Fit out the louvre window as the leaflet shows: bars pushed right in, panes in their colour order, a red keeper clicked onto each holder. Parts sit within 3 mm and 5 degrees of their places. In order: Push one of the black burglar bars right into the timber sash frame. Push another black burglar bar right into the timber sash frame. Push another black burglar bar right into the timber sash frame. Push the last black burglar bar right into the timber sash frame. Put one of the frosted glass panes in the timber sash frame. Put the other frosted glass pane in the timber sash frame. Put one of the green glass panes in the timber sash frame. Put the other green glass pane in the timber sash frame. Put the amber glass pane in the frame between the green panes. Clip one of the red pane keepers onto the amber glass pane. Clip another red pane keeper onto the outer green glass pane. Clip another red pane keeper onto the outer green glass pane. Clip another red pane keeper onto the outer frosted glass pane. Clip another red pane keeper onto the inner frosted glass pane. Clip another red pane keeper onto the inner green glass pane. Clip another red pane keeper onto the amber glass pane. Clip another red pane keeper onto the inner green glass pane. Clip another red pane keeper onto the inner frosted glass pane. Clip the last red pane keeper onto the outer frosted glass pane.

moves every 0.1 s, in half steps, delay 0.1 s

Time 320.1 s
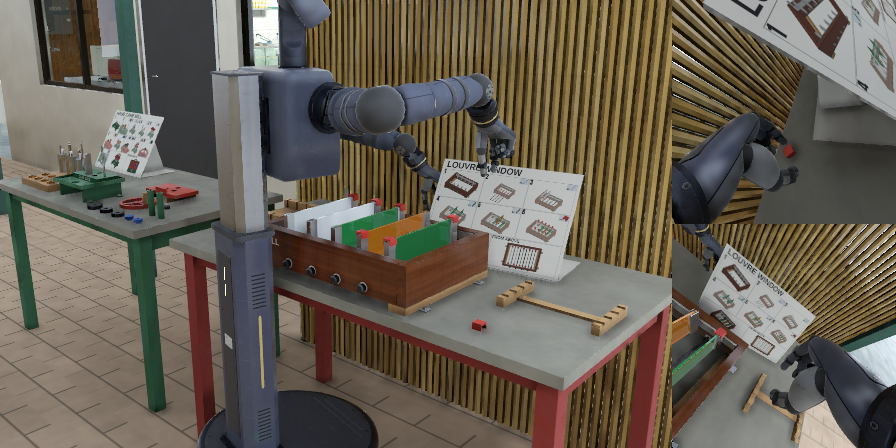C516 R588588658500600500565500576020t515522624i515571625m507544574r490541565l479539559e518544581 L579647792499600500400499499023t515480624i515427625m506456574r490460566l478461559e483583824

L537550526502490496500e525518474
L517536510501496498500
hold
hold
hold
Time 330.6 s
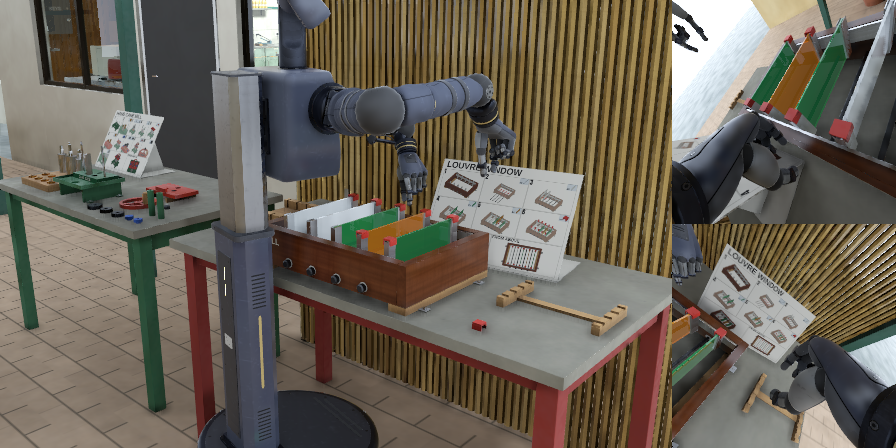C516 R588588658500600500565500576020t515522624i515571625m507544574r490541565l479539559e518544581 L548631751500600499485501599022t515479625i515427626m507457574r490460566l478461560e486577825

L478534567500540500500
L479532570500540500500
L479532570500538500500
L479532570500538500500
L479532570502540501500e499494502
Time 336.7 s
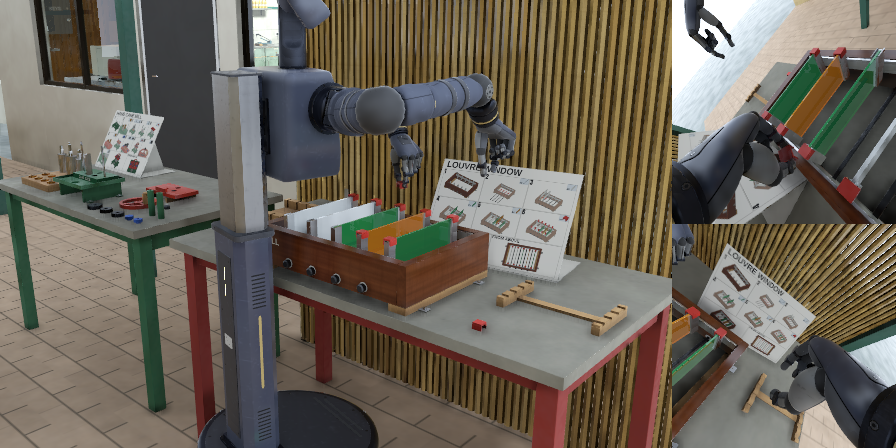C516 R588588658500600500565500576020t515522624i515571625m507544574r490541565l479539559e518544581 L544613735499600501457499590007t515469624i515438625m507455563r489458556l478459551e491568824

L510466430498460499500
L510488430498460499500
L509522442500466500500
L506560463500478500500
L502564481500488500500
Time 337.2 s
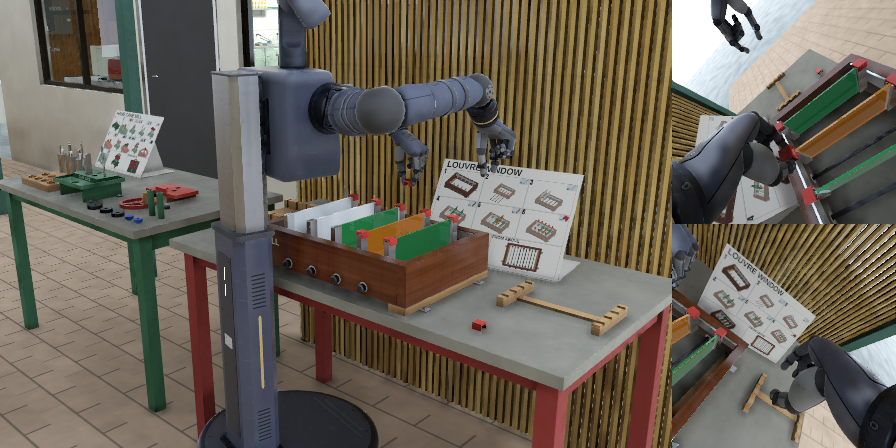C516 R588588657500600500565500576020t515522624i515571625m507544574r490541565l479539559e518544581 L547610718500600500430499571007t515469624i515438625m507455563r489458556l478459551e505564813

L500534496
L499510502
hold
hold
B497500500
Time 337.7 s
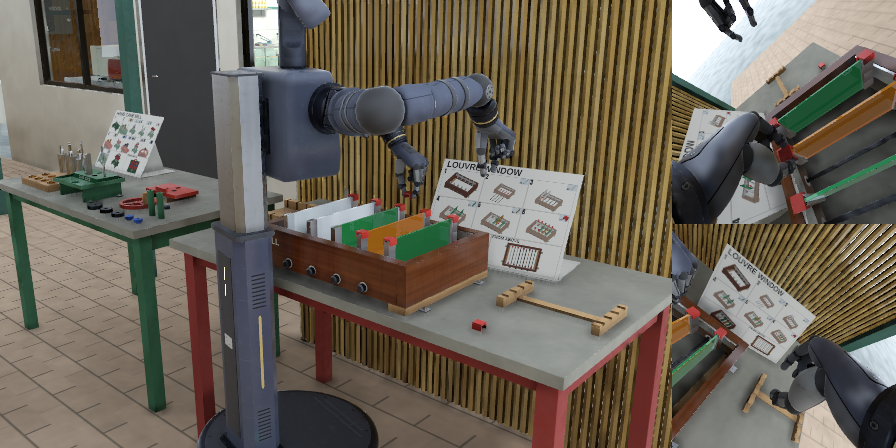C516 R588588658500600500565500576020t515522624i515571625m507544574r490541565l479539559e518544581 L547617716499600500427499569007t515469624i515438625m507455563r489458556l478459551e506570810

B488500500
B475500500
B462500500
B451500500
B444500500
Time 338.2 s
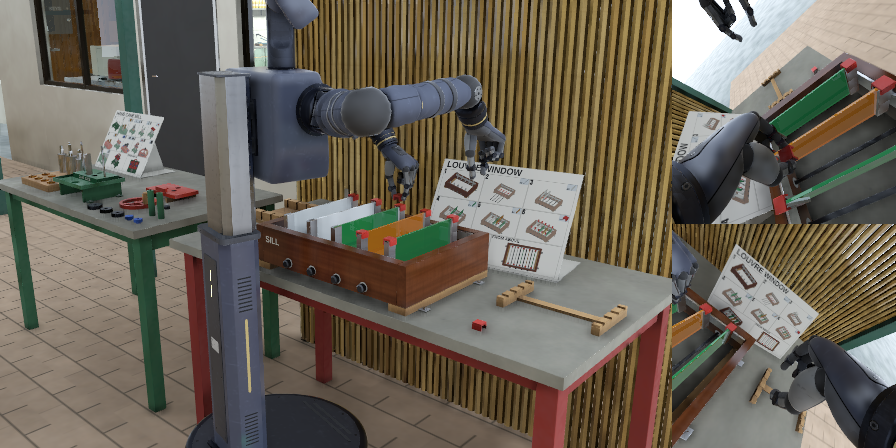C516 R578589651500600500564500577020t515522624i515571625m507544574r490541565l479539559e510544576 L537617710499600500427499569007t515469624i515438625m507455563r489458556l478459551e497570805

B439500500
B438500500
B439500501
B444500501
B451500501
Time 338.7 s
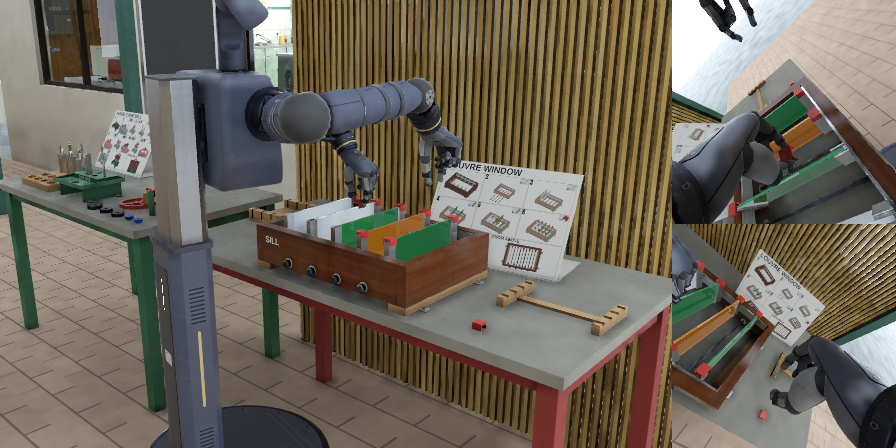C516 R550588633500600500564500577020t515522624i515571625m507544574r490541565l479539559e483544559 L509617692500600500427499569007t515469624i515438625m507455563r489458556l478459551e470570788

B461500500
B473500500
B487500500
hold
hold
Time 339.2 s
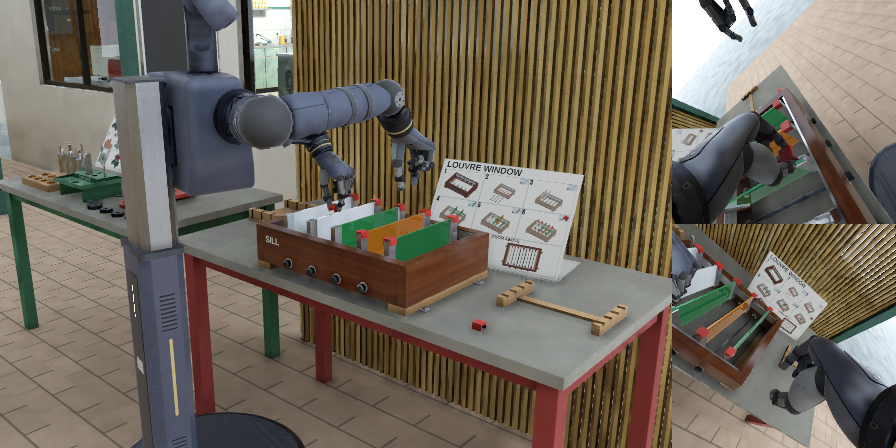C516 R537588625501600500564499577020t515522624i515571625m507544574r490541565l479539559e468544549 L496616684500600501427500569007t515469624i515438625m507455563r489458556l478459551e455570778

hold
hold
Lt505466485r500499500
hold
L502502501
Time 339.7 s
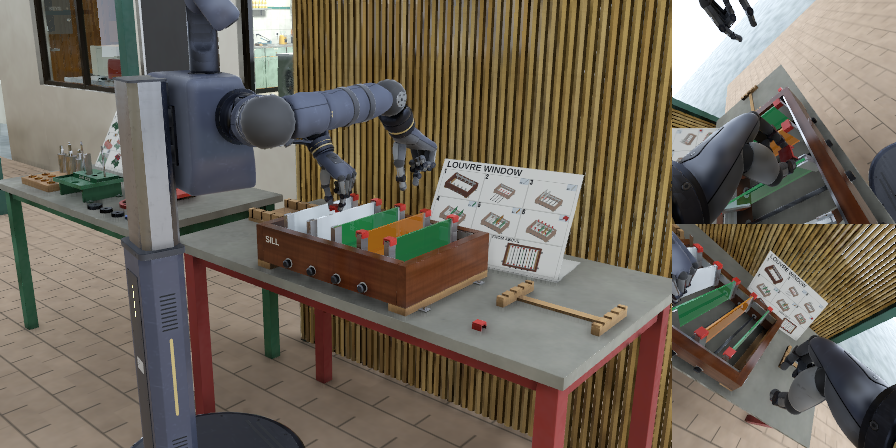C516 R537588625500600500564500577020t515522624i515571625m507544574r490541565l479539559e468544549 L496617684500600500427499569007t515469624i515438625m507455563r490457556l478459551e455569778

hold
hold
L498524499
L499544502497502501500
L499546502
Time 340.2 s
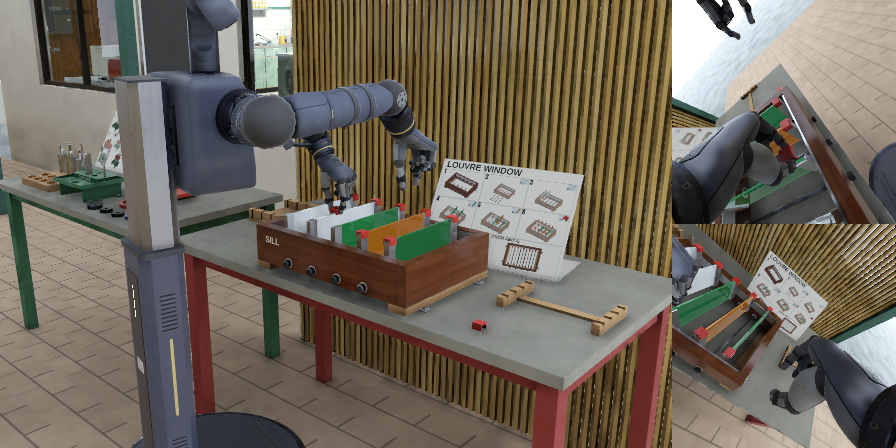C516 R538588625500600500564500577020t515522624i515571625m507544574r490541565l479539559e468544549 L497620684499600500427499569007t516469624i515438625m507455563r490457556l478459551e455571778

L501538503
L500532500498500499500
L500526500
L497524501
L500522500
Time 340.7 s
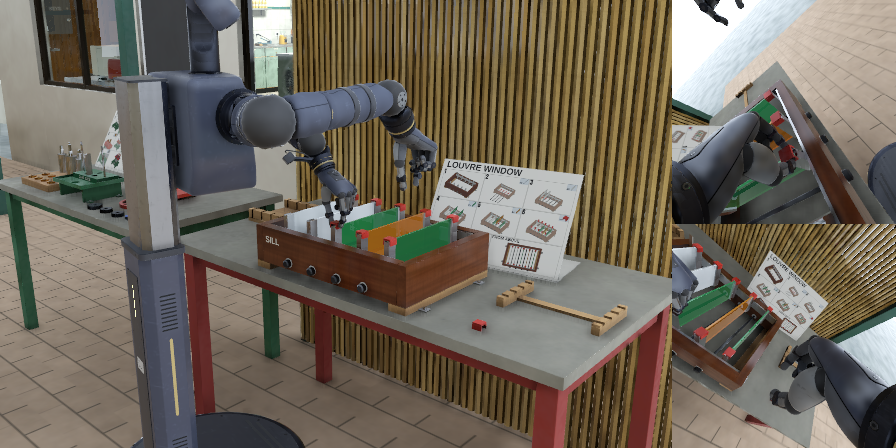C516 R538588626500600500564500577020t515522624i515571625m507544574r490541565l479539559e468544549 L497628684499600499428500569007t516469624i515438625m507455563r490457556l478459551e452577778

L500524500
L499526502
L499526502
L500522500
L500508500
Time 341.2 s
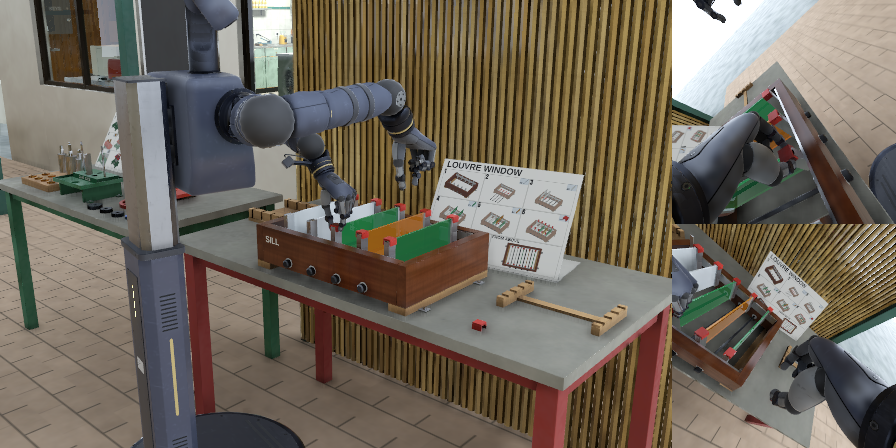C516 R537588626500600500564500577020t515522624i515571625m507544574r490541565l479539559e468544549 L497630684500600498428502569007t516469624i515438625m507455563r490457556l478459551e452579778

L499494502
L500494500
L500494500
hold
hold
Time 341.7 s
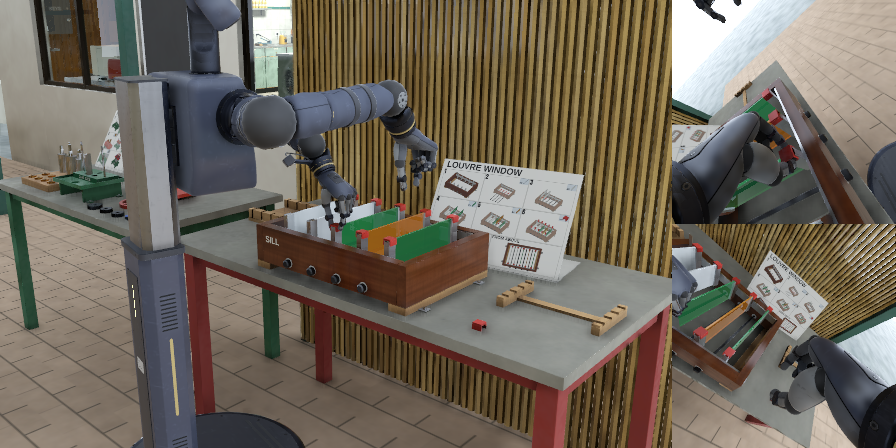C516 R538588626500600500564500577020t515522624i515571625m507544574r490541565l479539559e468544549 L497630684499600499428500569007t516469624i515438625m507455563r490457556l478459551e452579778

hold
Lt502473489i505527488
Lt501490497i502509497
Lt500501500i500499500
Lt500502500i499498500
Lt500503500i499497500
Lt500503500i500496500
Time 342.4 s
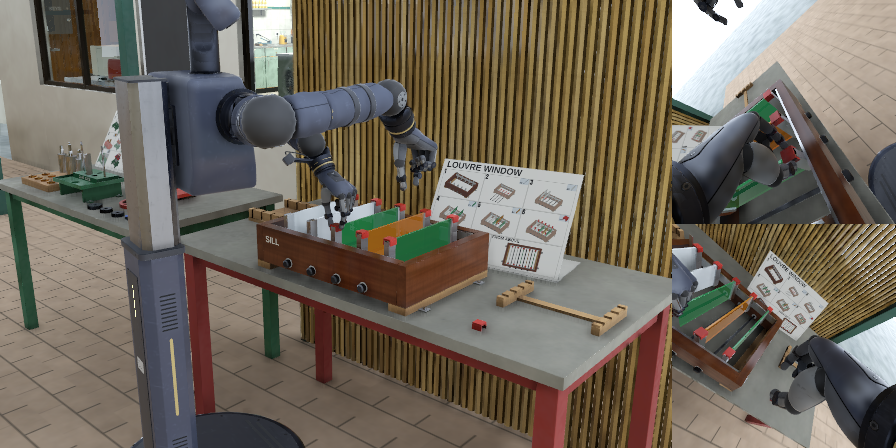C516 R538588626500600500564500577020t515522624i515571625m507544574r490541565l479539559e468544549 L497628684500600498428501569012t516472624i515436626m507455563r490457556l478459551e452578778

Lt500507500i500493500m500500502r500502503l500501501
Lt499505500m500501507r500503504l501502505
L499504502t499503500m499501509r500502506l500501504
Li500499500m499501507
L498498504t500501500i500499500m500500502l500500502
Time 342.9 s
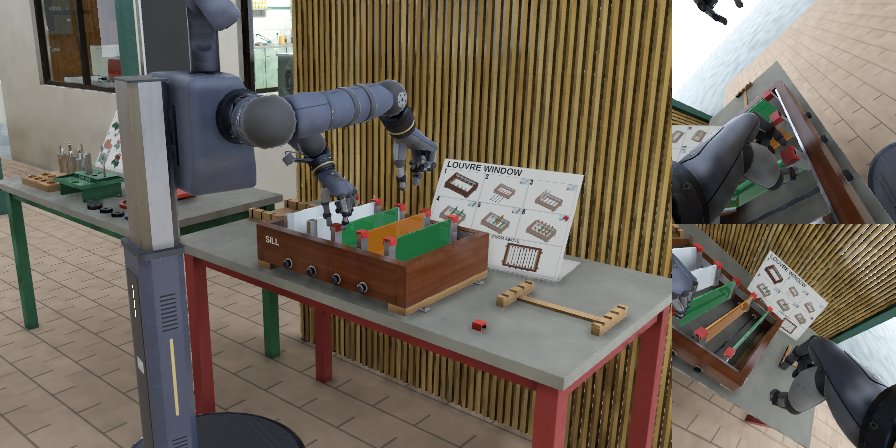C516 R538588626500600500564500577020t515522624i515571625m507544574r490541565l479539559e468544549 L497629684499600498428501569021t515478624i515428626m506457571r490460561l478460555e452578778

L501476516t500501500i500499500m500500502r500500502
L506456536r500500502l501500502e489454528
L510464569500498500500m500500502r500500502
L513484596500496500500r500500502l501500502
L513498610500496500500
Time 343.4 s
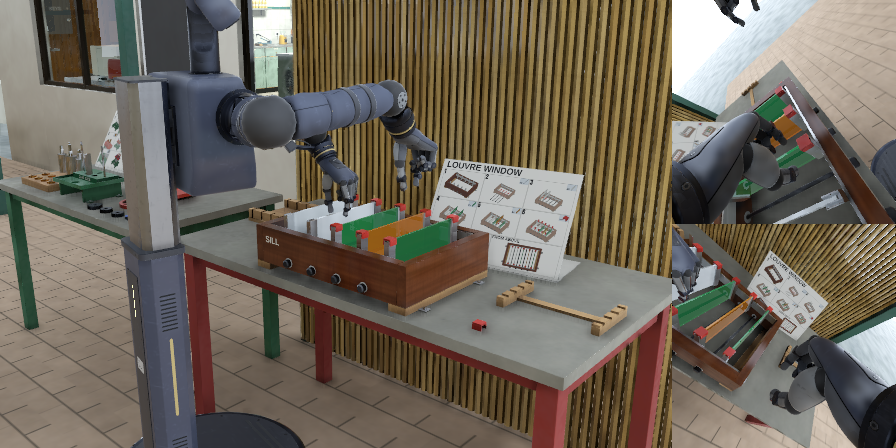C516 R538588625500600500564500577020t515522624i515571625m507544574r490541565l479539559e468544549 L498621695499600499427501568022t515479624i515427626m506457574r490460565l478460558e448572784

L515498610500496500500
L516498609502496501500l500501501
L515498606502496501500
L514498608500496500500
L515498610500496500500e445480528
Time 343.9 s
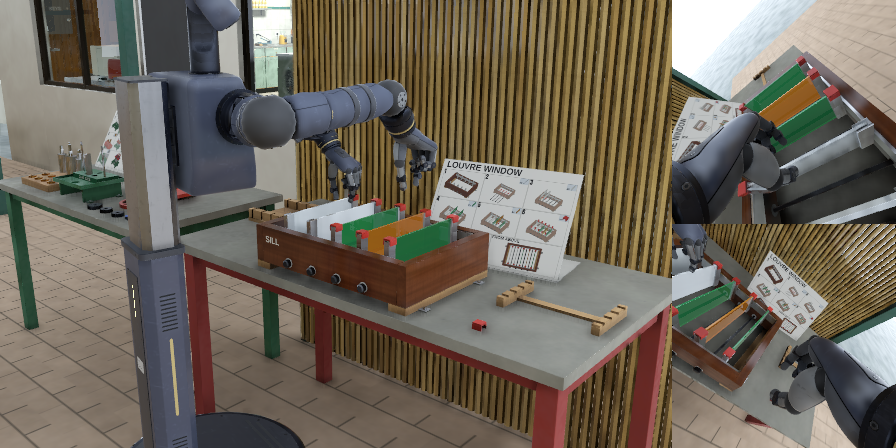C516 R538588626500600500564500577020t515522624i515571625m507544574r490541565l479539559e468544549 L502620725500600499424500566022t515479624i515427626m506457574r490460566l478461560e430567797

L515498610500496500500
L514498608502496501500
L514500608502496501500
L517498607
L514500608500496500500
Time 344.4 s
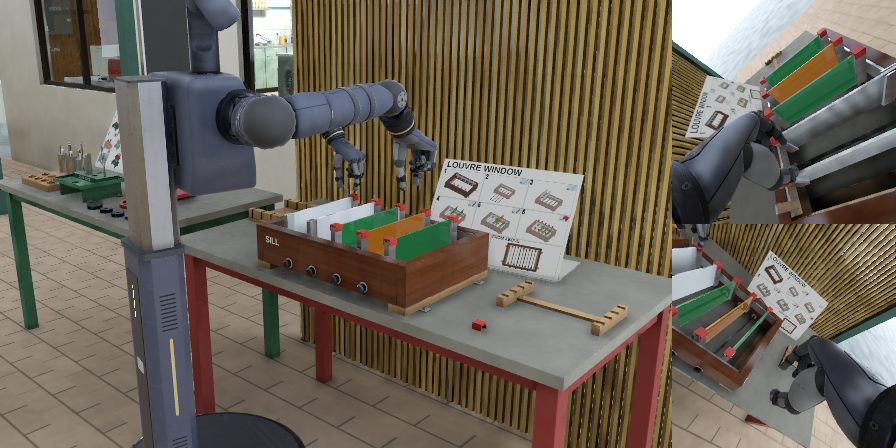C516 R538588626500600500564500577020t515522624i515571625m507544574r490541565l479539559e468544549 L506619755500600499422500563022t515479624i515427626m506457574r490460566l478461560e417565803

L514500608
L514506608503496499500
L515516606503496499500e500500500
L515534602502496501500
L513554592502496501500
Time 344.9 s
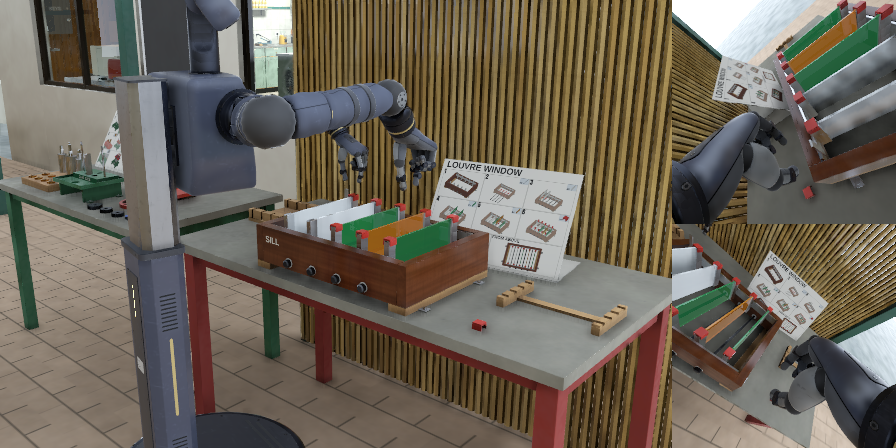C516 R538588626500600500564500577020t515522624i515571625m507544574r490541565l479539559e468544549 L510621784500600500420500560022t515479624i515427626m506457574r490460566l478461560e414567804

L511576571
L506592553501498498500
L505604533
L501606516e522542481
L502594505
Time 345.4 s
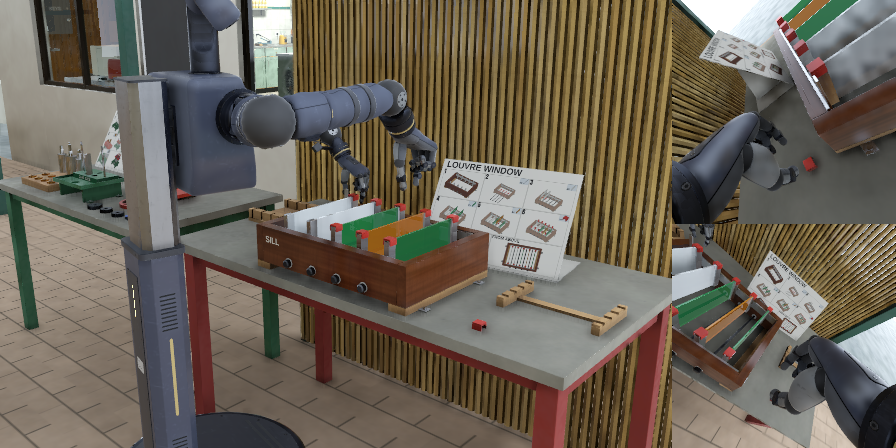C516 R538588626500600500564500577020t515522624i515571625m507544574r490541565l479539559e468544549 L512644799500600499419500558022t515479624i515427626m506457574r490460566l478461560e419577800

L502574501
L499542497
L500514500
hold
hold
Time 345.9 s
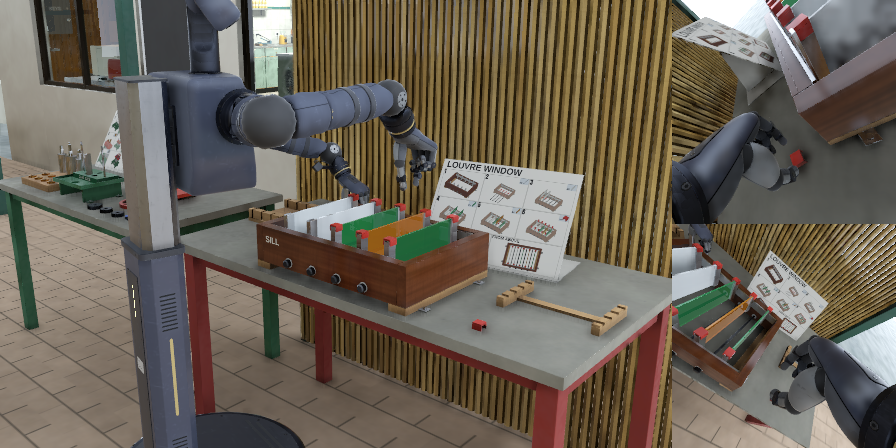C516 R538588626500600500564500577020t515522624i515571625m507544574r490541565l479539559e468544549 L512656799500600500419500558022t515479624i515427626m506457574r490460566l478461560e422584796

hold
L502520501
L504538502
L504540500499498502500
L502532501
L500528500
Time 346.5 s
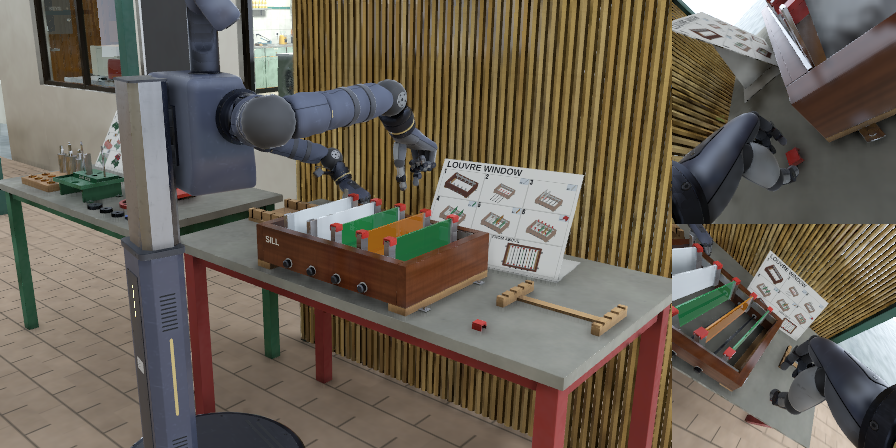C516 R538588626500600500564500577020t515522624i515571625m507544574r490541565l479539559e468544549 L513662799500600500419500558022t515479624i515427626m506457574r490460566l478461560e425588794

L500526500
L500518500
hold
hold
Lt500496500i500505500
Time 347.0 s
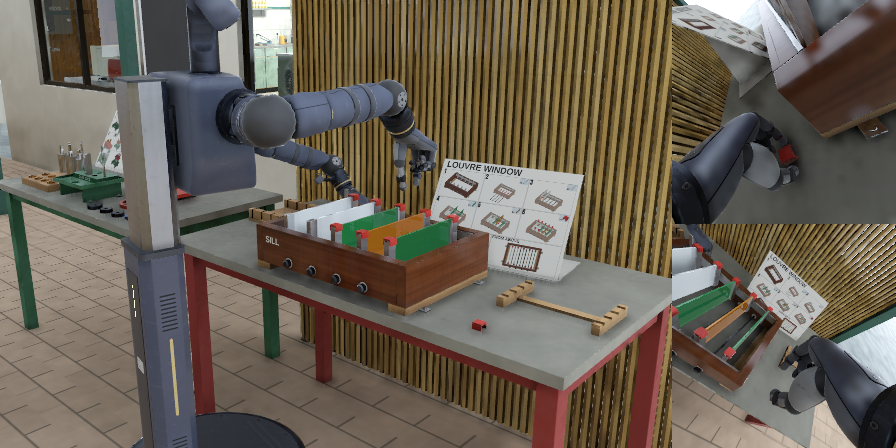C516 R538588626500600500564500577020t515522624i515571625m507544574r490541565l479539559e468544549 L513667799500600500418500558022t515479624i515427626m506457574r490460566l478461560e427590792

Lt500495500i500506500
Lt500495500i500506500
Lt500496500i500506500
Lt500496500i500506500
Lt500496500i500506500
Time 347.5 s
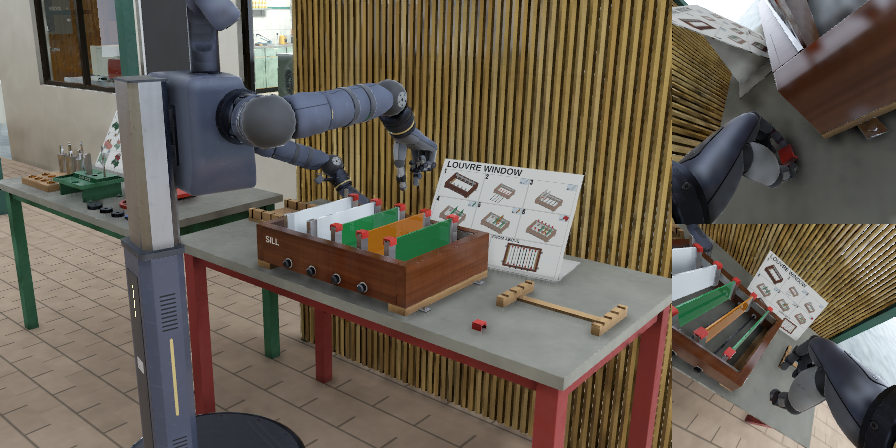C516 R538588626500600500564500577020t515522624i515571625m507544574r490541565l479539559e468544549 L513667799500600500418500558012t515473624i515435626m506457574r490460566l478461560e427590792

Lt500496500i501507500
Lt500493498i501509497
Lt502479493i504521491m500500497r500500498l501499498
Lt504466486i506531484r500500497
Lt504464484i506533483m500500497l501500497
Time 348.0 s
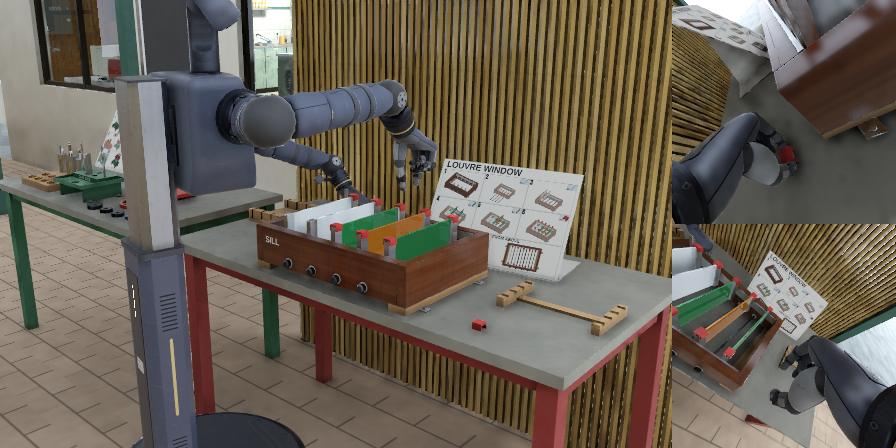C516 R538588626500600500564500577020t515522624i515571625m507544574r490541565l479539559e468544549 L513667799500600500418500558008t515471624i517439625m506457573r490460565l479461559e427590792

Lt504464484i506534483m500500497r500500497l501500497
Lm500500497r500500497
Li507534482m500500497r500500497l500500498
Lm500500497r500500497l500500498
L500496500
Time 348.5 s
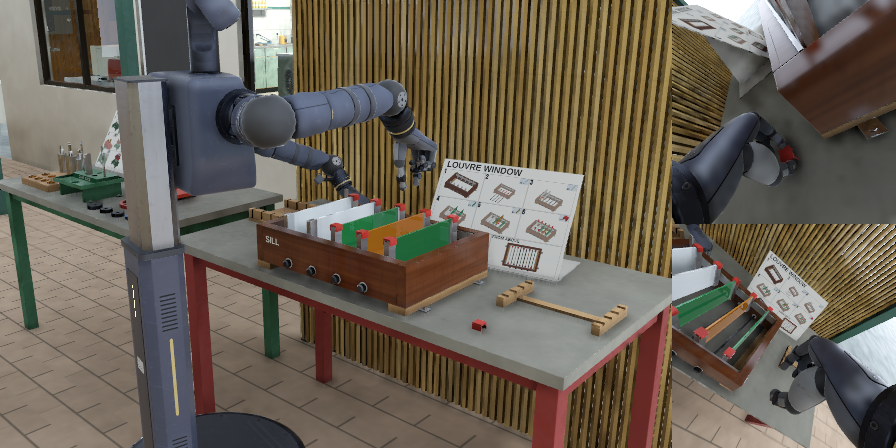C516 R538588626500600500564500577020t515522624i515571625m507544574r490541565l479539559e468544549 L513667799500600500418500558007t515470624i515439626m507456568r490460560l479461555e427590792

L500468500m500500497r500499497l500499498
L499434502e478456529
L499410502m500500497l500499498e475444535
L498400499e474442532
L499396493m500499498r500499499l500499499
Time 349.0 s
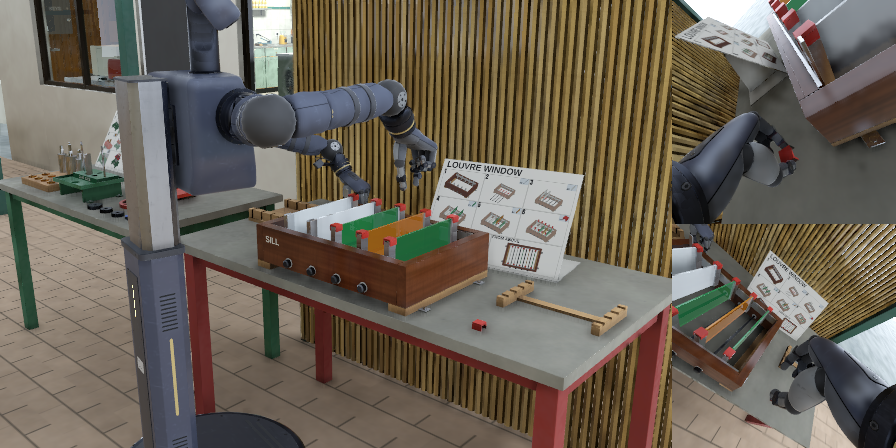C516 R538588626500600500564500577020t515522624i515571625m507544574r490541565l478539559e468544549 L513651800500600500418500558007t515470624i515439626m507456564r490459557l478459552e423583797

L496396485500502500500
L490402469
L484410453r500498499
L477428435499502502500e468458516
L471446419499504502500e472462513
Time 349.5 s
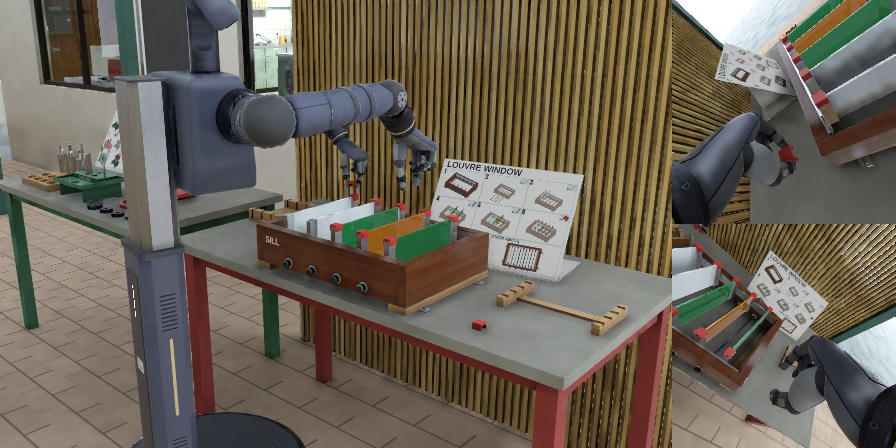C516 R538588626500600500564500577020t515522624i515571625m507544574r490541565l479539559e468544549 L510624791500600501419500558008t515470624i515439626m507455563r490457556l478459551e415570803

L470466407e473472510
L468480402498504499500e484482506
L465494398498506499500
L465498398
L467502399499504502500
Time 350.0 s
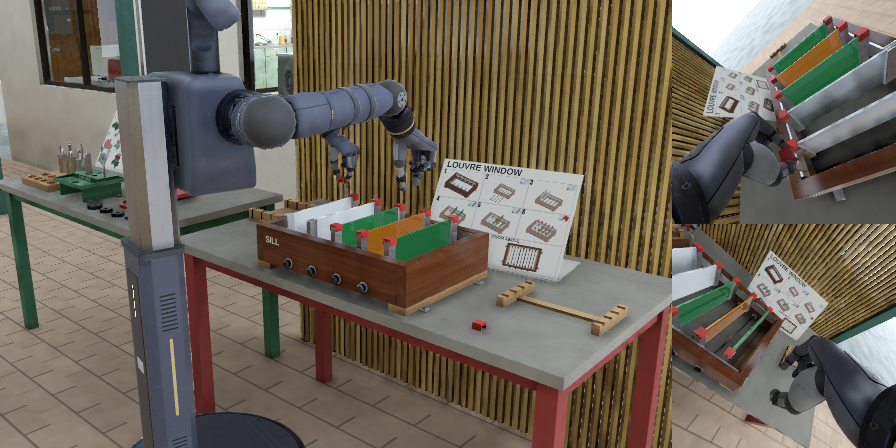C516 R538588626500600500564500577020t515522624i515571625m507544574r490541565l479539559e468544549 L502617765500600500421500562008t515470624i515439626m507455563r490457556l478458551e409564805

L468502397499504502500
L466502396500504500500
L466502396498506499500e524494496
L465502398
L465500398499504502500
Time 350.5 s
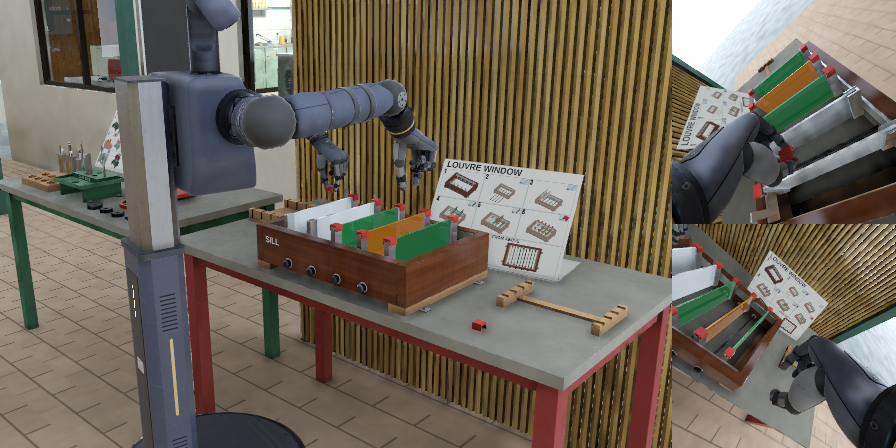C516 R538588626500600500564500577020t515522624i515571625m507544574r490541565l479539559e468544549 L493617737500600500424500565008t515470624i515439626m507455563r490457556l478458551e413563805

L465502398499504502500
L467502399498504499500
L466502396498504499500
L466504401500504500500
L474520422500504500500
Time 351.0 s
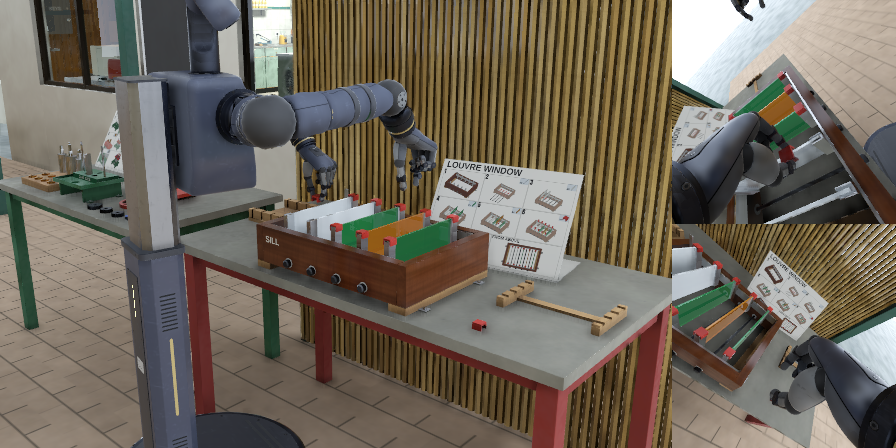C516 R538588626500600500564500577020t515522624i515571625m507544574r490541565l479539559e468544549 L483617709500600500426500568008t515470624i515439626m507455563r490457556l478458551e427567799

L483534446
L490528473
hold
hold
L500502500
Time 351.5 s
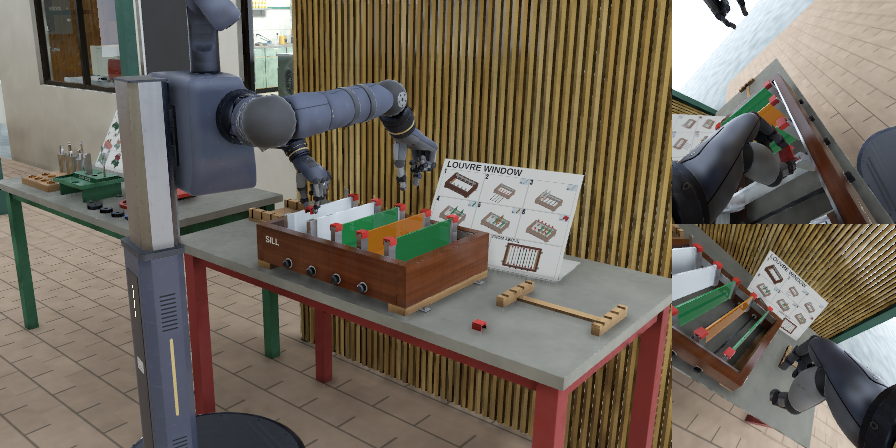C516 R538588626500600500564500577020t515522624i515571625m507544574r490541565l479539559e468544549 L480622700500600500427500568008t515470624i515439626m507455563r490457556l478458551e436573793

hold
hold
hold
hold
L501516503499498502500e499498502
L501530503498498504500
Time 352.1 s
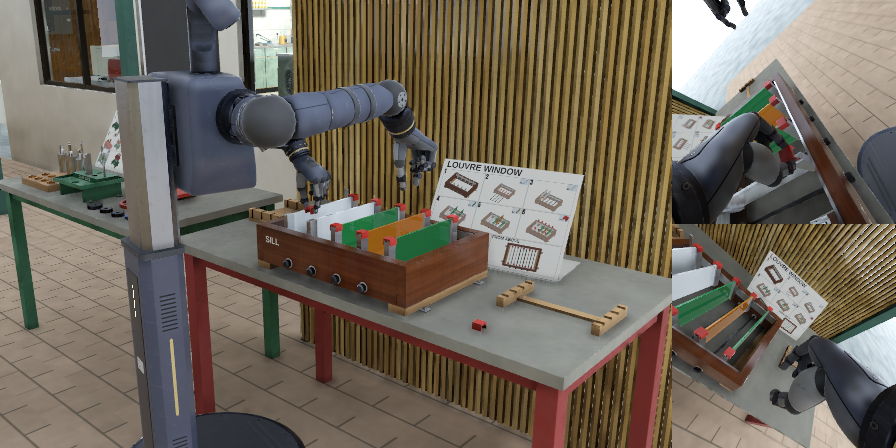C516 R538588626500600500564500577020t515522624i515571625m507544574r490541565l479539559e468544549 L480622700500600500427500568008t515470624i515439626m507455563r490457556l478458551e436573793

L502532501
L500528500
L500524500
L500524500
L498524499
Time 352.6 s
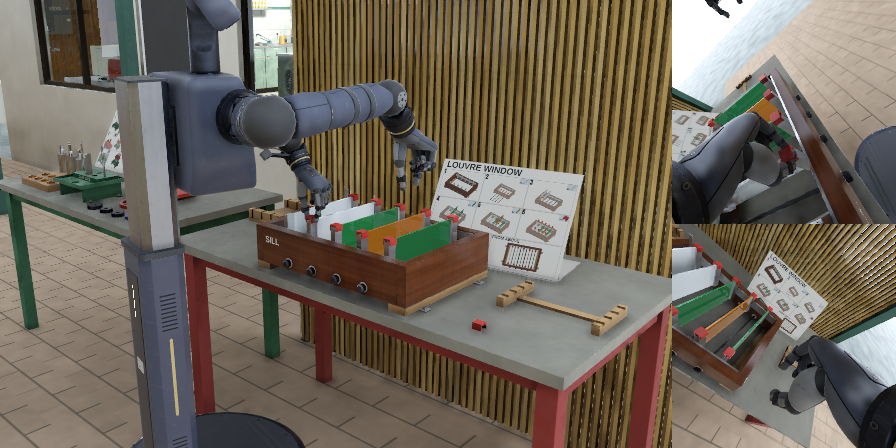C516 R538588626500600500564500577020t515522624i515571625m507544574r490541565l479539559e468544549 L481629700498600499427499568008t515470624i515439626m507455563r490457556l478458551e435577793

L497526501
L497526501
L499522502
L499508502
L499494502
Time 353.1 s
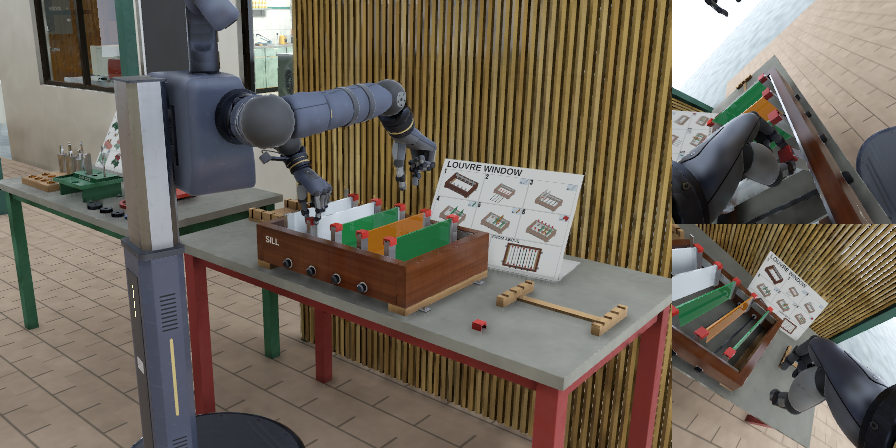C516 R537588626500600500564500577020t515522624i515571625m507544574r490541565l479539559e468544549 L481630700499600498427501568008t515471624i516440625m507455563r490457556l478458551e435578792

L499492502499500502500
hold
L497494501
hold
hold
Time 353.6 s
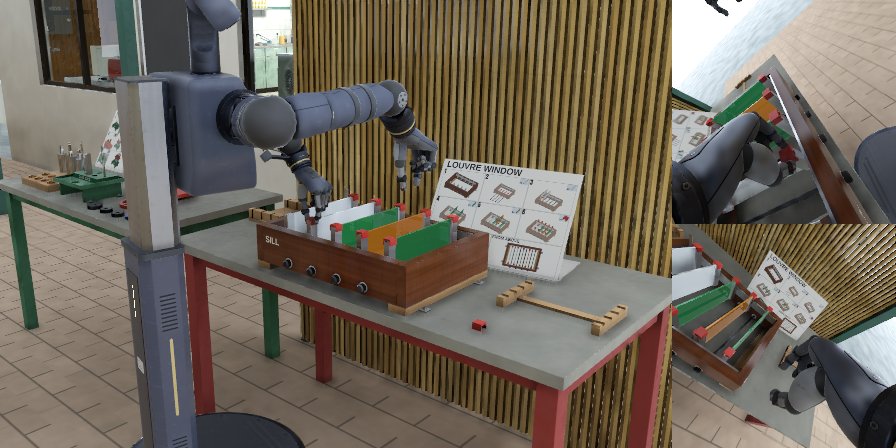C516 R538588626500600500564500577020t515522624i515571625m507544574r490541565l479539559e468544549 L481630700498600498427500568008t515470624i515439625m507455563r490457556l478458551e435578793

Lt503473490i505527488
Lt501490497i502510497
Lt500501500i500499500
Lt500502500i499498500
Lt500503500i499498500
Lt500504500i500497500
Lt500506500i500492499m500501505r500502504l500501501
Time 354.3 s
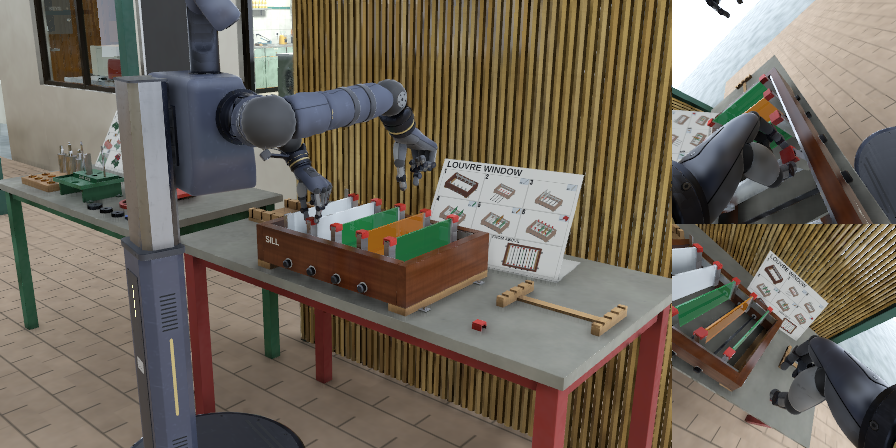C516 R538588626500600500564500577020t515522624i515571625m507544574r490541565l479539559e468544549 L480629700498600498427500568012t515473624i515436626m507455563r490457556l478458551e435577793

Li500493499m500501504l501502505
Lt500502500i500496500m500502508r500502507l500501504
Lm499500506r500500504l500501503
R503506499t500499500i500502500 L500496500m499500506r500500504l500500502
R512522497 L499464502500498500500m500500502
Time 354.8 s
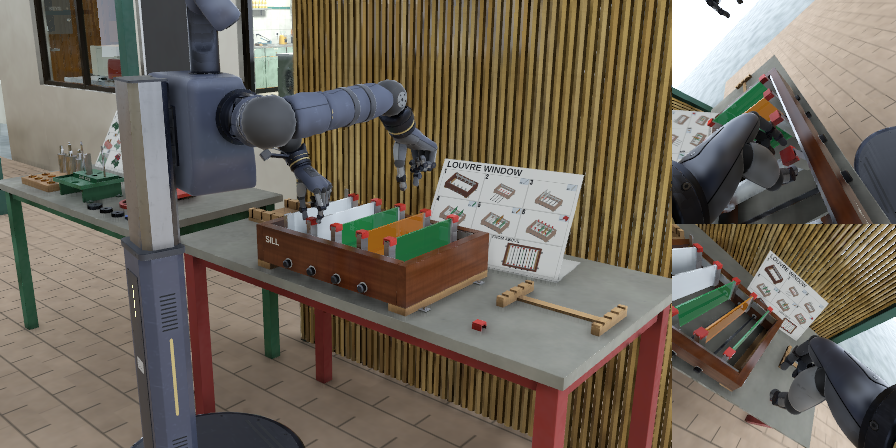C516 R538588626500600500564500577020t515522624i515571625m507544574r490541565l479539559e468544549 L480629700498600498427500568020t515478624i515428626m507457571r490459562l478460555e435577793

R524542491 L498426508m500500502l501500502e506442511
R539564487500502500500 L495408526500494500500r500500502e490424522
R549578485 L491408544500488500500l500500502
R551584484500502500500 L485424570500482500500m500499501r500501501
R552584482 L481442590502478501500
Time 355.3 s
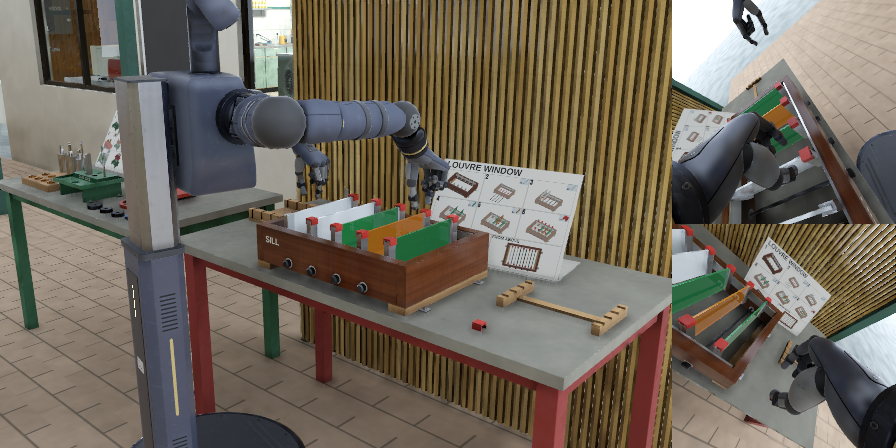C516 R546601623500600500565500576022t515521624i515573625m507544574r490541565l479539559e473545550 L479610705499600498423500564020t515478624i515428626m506457574r490459565l479461558e432564797

R552586482499502497500 L477462602502476501500
R552586482499502497500 L476476605500474500500
R552586482 L473482606500472500500
R553586480500504500500 L469484607502472501500
R553588480 L463482604502472501500
